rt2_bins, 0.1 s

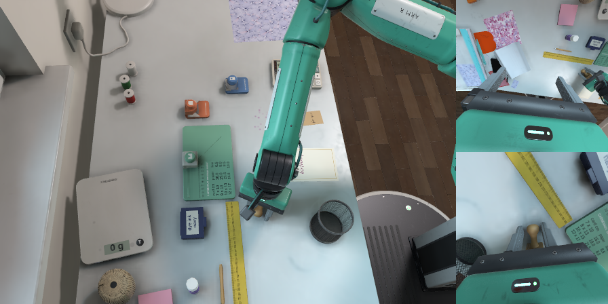R 564 -72 759, 7 15 -99, 89 -46 0, 38. L 638 273 1059, 0 0 -100, 0 -100 0, 110. Camera 687 216 1694, -5 -44 -90, -100 6 3

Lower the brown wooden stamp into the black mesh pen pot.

0 128 128 128 128 126 128 174 128 128 128 128 128 128 0
